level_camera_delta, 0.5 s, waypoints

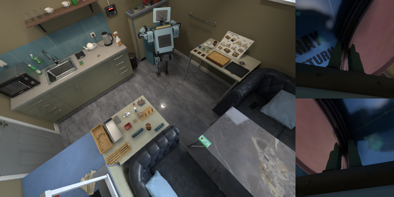R 245 1483 2705, -51 85 -10, 84 52 17, 15. L -93 1482 2637, 52 85 10, 84 -53 14, 14. Base. Camera 2222, -9 86 50, 99 10 0

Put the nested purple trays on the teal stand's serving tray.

R501498499500500501514 L499498499499499499514
